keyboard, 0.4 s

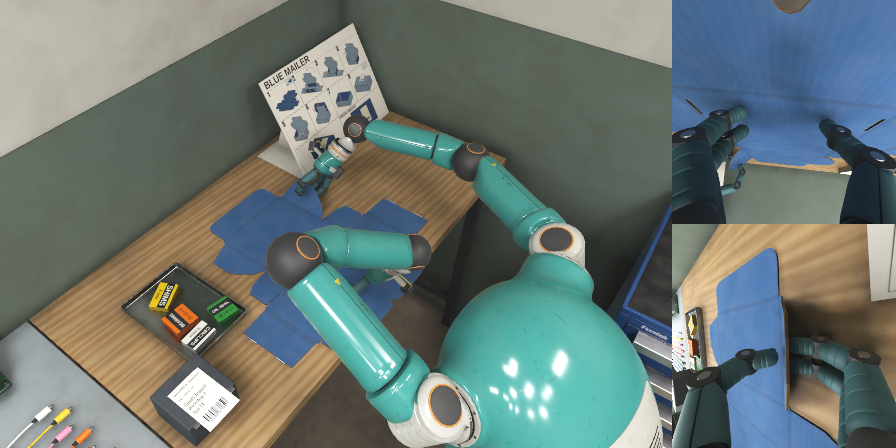R -94 1028 1107, -62 73 -28, 46 63 63, 9, tips 0 -14 130, 12 11 131, -12 12 131. L 53 1030 828, -42 82 39, -61 7 -79, 80, tips 0 49 146, 12 -48 147, -12 -48 147. Base. Camera 1053, 0 72 70, 100 0 0

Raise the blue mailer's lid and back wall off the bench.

R> d1 f1 w2 k3 j2 x9 thumb 0 5 0 index 0 -5 0 middle 0 -6 0 L> d1 f11 w1
